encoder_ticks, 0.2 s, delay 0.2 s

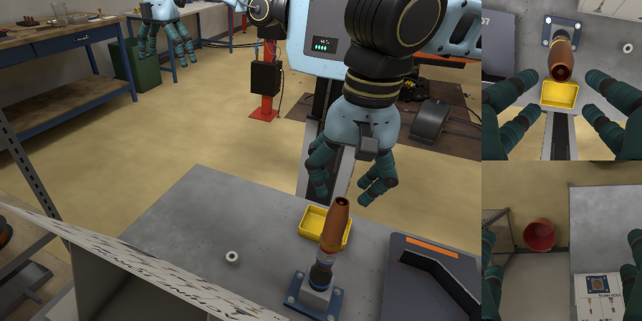R joints 6 107 12 117 -66 98 120, 365 -372 347, 0 0 -100, 0 100 0, 112, tips 19 -66 131, 19 66 131, -19 66 131, -19 -66 131. L joints 94 21 -81 64 -91 101 -35, 573 119 285, 0 0 -100, 19 -98 0, 40, tips 19 28 131, 19 -28 131, -19 -28 131, -19 28 131. Torso joints 787. Base. Camera 914 136 554, -71 -39 -59, -48 88 0
2117,3271,2187,3377,1297,3159,3409,112,19,-66,131,19,66,131,-19,66,131,-19,-66,131,3121,2282,1122,2776,1015,3194,1645,40,19,28,131,19,-28,131,-19,-28,131,-19,28,131,787,0,0,2048

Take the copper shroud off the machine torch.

2118,3270,2186,3378,1297,3160,3409,112,19,-66,131,19,66,131,-19,66,131,-19,-66,131,3070,2295,1101,2802,992,3140,1652,40,19,28,131,19,-28,131,-19,-28,131,-19,28,131,787,0,0,2048
